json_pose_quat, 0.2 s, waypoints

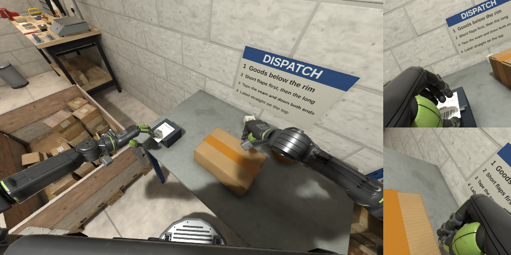R 450 -199 962, 21 4 -98, 96 16 21, 0, tips 14 39 123, 22 48 125, 4 49 125, -13 51 122, -28 53 109. L 457 216 909, 27 -57 -78, -70 43 -56, 32, tips 15 -23 125, 21 -71 125, 4 -70 125, -12 -71 122, -27 -73 109. Base. Head 3 50. Camera 99 5 1433, 64 3 -76, 5 -100 0
{"right": {"position": [0.450, -0.199, 0.962], "rotation": [0.069, 0.644, 0.758, 0.083], "gripper": 0.000, "thumb": [0.014, 0.039, 0.123], "index": [0.022, 0.048, 0.125], "middle": [0.004, 0.049, 0.125], "ring": [-0.013, 0.051, 0.122], "little": [-0.028, 0.053, 0.109]}, "left": {"position": [0.457, 0.216, 0.909], "rotation": [0.002, 0.415, -0.846, 0.334], "gripper": 0.032, "thumb": [0.015, -0.023, 0.125], "index": [0.021, -0.071, 0.125], "middle": [0.004, -0.070, 0.125], "ring": [-0.012, -0.071, 0.122], "little": [-0.027, -0.073, 0.109]}, "base": [0.000, 0.000, 0.000], "head": [0.053, 0.868]}

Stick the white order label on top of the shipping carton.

{"right": {"thumb": [0.015, 0.043, 0.122], "index": [0.021, 0.050, 0.125], "middle": [0.004, 0.048, 0.125], "ring": [-0.013, 0.052, 0.121]}, "left": {"position": [0.456, 0.235, 0.889], "rotation": [-0.064, 0.403, -0.834, 0.371], "index": [0.021, -0.071, 0.126], "ring": [-0.012, -0.070, 0.122]}}
